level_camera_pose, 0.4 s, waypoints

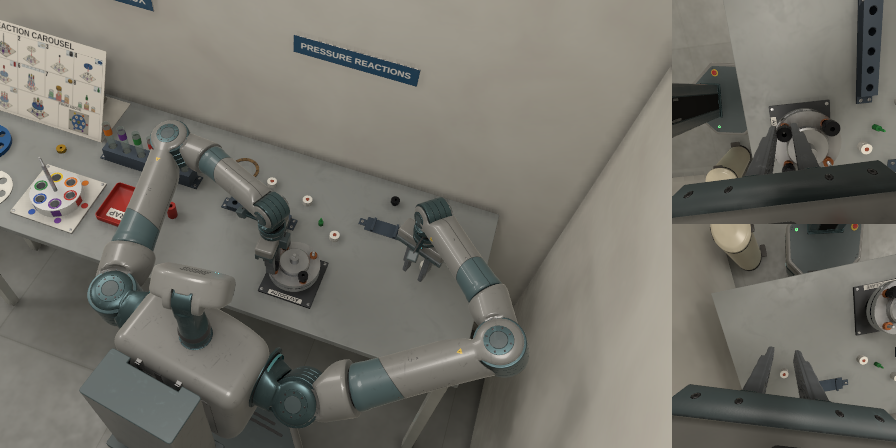R 296 1422 827, 0 100 1, -78 -1 62, 36. L -77 1509 883, -1 100 0, 29 0 96, 27. Base. Camera 1623, 5 83 56, 100 -6 0
R574855457500600501422499562036 L481877471499600500529500596027 B500500500

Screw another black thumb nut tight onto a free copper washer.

R574855457501600501422500563036 L481878471499600500520500598010 B501500500
